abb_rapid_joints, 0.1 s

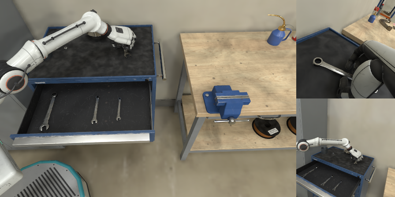R joints -6 64 30 -35 55 38, 976 78 107, 19 18 -96, 84 -54 6, 14, tips 24 42 154, 25 92 156, 9 62 106, -14 57 94, -30 55 85. Torso joints 478. Camera 401 -651 839, 43 40 -81, 68 -73 0
MoveAbsJ [-6.5,64.3,29.5,-34.5,54.9,37.8], vmax, fine, tool0;
g_MoveTo 14.0;
Set_thumb [24.1,41.7,154.1];
Set_index [24.8,91.8,156.2];
Set_middle [8.9,62.3,105.6];
Set_ring [-14.2,56.8,94.0];
Set_little [-30.0,55.5,84.5];
Set_torso [478.1];

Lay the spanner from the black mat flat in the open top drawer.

MoveAbsJ [-6.5,64.4,29.7,-34.7,54.6,38.0], vmax, fine, tool0;
g_MoveTo 6.7;
Set_thumb [24.1,46.7,154.1];
Set_index [24.8,86.8,156.2];
Set_middle [8.8,61.6,105.6];
Set_little [-29.8,55.6,84.2];
